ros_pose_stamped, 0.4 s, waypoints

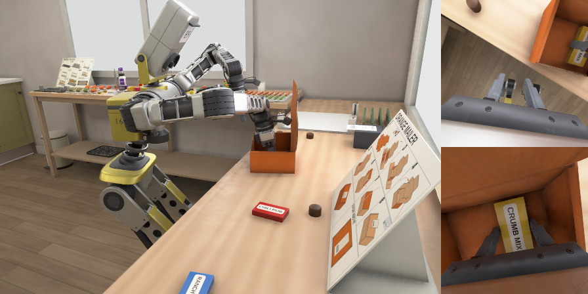R 495 -57 25, 27 -1 -96, -3 -100 0, 64. L 370 150 133, 17 0 -98, 0 -100 0, 40. Base. Camera 443 -1181 466, -12 94 -33, 99 12 -4
right_pose: {position: {x: 0.4948, y: -0.0574, z: 0.0254}, orientation: {x: 0.990, y: -0.017, z: 0.137, w: 0.002}}
right_gripper: {position: 0.0643}
left_pose: {position: {x: 0.3703, y: 0.1501, z: 0.1331}, orientation: {x: -0.996, y: 0.001, z: -0.087, w: 0.001}}
left_gripper: {position: 0.0401}
base: {forward: 0.0000, left: 0.0000, turn_left: 0.000}

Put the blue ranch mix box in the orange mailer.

right_pose: {position: {x: 0.4819, y: -0.0643, z: 0.1025}, orientation: {x: 0.990, y: -0.021, z: 0.137, w: 0.003}}
left_pose: {position: {x: 0.3703, y: 0.1502, z: 0.1332}, orientation: {x: -0.996, y: 0.001, z: -0.087, w: 0.001}}
